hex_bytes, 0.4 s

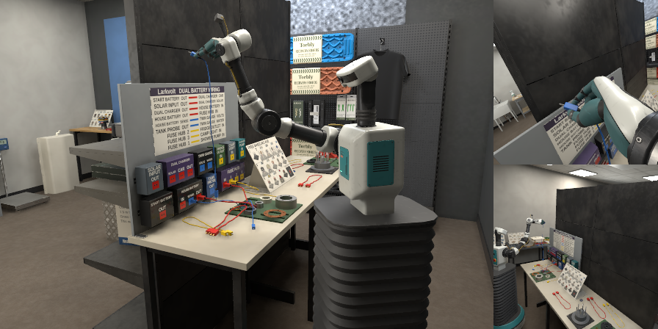R -194 -125 1505, -87 42 24, 7 -38 92, 3, tips 16 34 124, 16 58 125, 7 45 62, -10 43 55, -22 42 51. Base. Camera 1453, 0 21 98, 100 2 0

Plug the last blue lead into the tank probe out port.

8067F6804800800800FFF8008008008008008008008008008008008008008008009348EA7AB
